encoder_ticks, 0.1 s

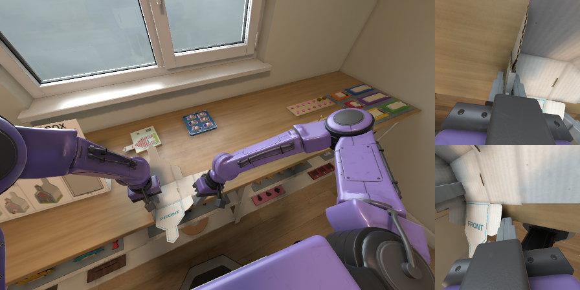R joints 98 44 57 122 -71 -37 69, 375 -27 20, -5 57 -82, 7 -82 -57, 0. L joints 137 -11 14 112 3 -29 34, 438 129 14, 0 1 -100, 8 -100 -1, 19. Torso joints 668. Base. Head -19 49. Camera 121 -26 621, 62 -21 -75, -33 -95 0
3167,2553,2702,3432,1243,1625,2837,0,3612,1923,2205,3318,2078,1718,2430,19,668,0,0,2048,1832,2604

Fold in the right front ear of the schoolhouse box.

3160,2513,2744,3369,1316,1591,2808,0,3604,1917,2202,3312,2078,1718,2432,19,665,0,0,2048,1832,2604
